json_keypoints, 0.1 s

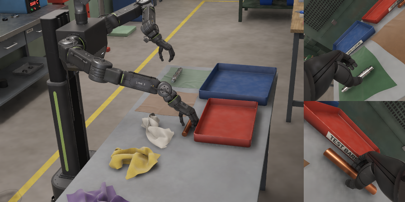R 704 -331 836, 6 0 -100, 100 0 6, 37, tips 13 14 104, 18 64 105, 3 64 105, -10 65 102, -23 67 92. L 458 172 952, 0 0 -100, -100 1 0, 29, tips 12 -18 104, 18 -61 105, 3 -60 105, -10 -61 102, -23 -63 92. Base. Camera 1103 -1980 1757, -30 86 -43, 95 30 -5
{"right": {"points": [697.5, -331.1, 955.9, 675.8, -331.2, 834.5, 733.0, -331.4, 837.7], "thumb": [12.5, 14.1, 104.3], "index": [17.5, 64.5, 105.3], "middle": [3.5, 63.6, 104.9], "ring": [-10.3, 65.4, 102.3], "little": [-23.2, 66.9, 91.6]}, "left": {"points": [457.9, 172.1, 1071.8, 433.5, 172.5, 951.7, 483.0, 172.2, 951.8], "thumb": [12.4, -18.4, 104.4], "index": [17.5, -60.5, 105.1], "middle": [3.3, -60.4, 105.1], "ring": [-10.4, -61.1, 102.1], "little": [-23.2, -62.7, 91.6]}, "base": [0.0, 0.0, 0.000]}

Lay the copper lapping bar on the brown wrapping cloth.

{"right": {"points": [698.6, -330.8, 955.2, 675.7, -331.0, 833.9, 733.6, -331.1, 836.8], "thumb": [12.4, 13.7, 104.1], "index": [17.5, 64.9, 105.2], "middle": [3.5, 66.3, 104.7], "ring": [-10.4, 66.1, 102.2], "little": [-23.2, 67.2, 91.6]}, "left": {"points": [458.0, 172.1, 1071.8, 433.5, 172.5, 951.7, 483.1, 172.2, 951.8], "thumb": [12.6, -18.2, 104.4], "index": [17.5, -60.4, 105.1], "middle": [3.3, -60.5, 105.1], "ring": [-10.3, -61.1, 102.1], "little": [-23.1, -62.9, 91.6]}, "base": [-0.1, 0.1, 0.000]}
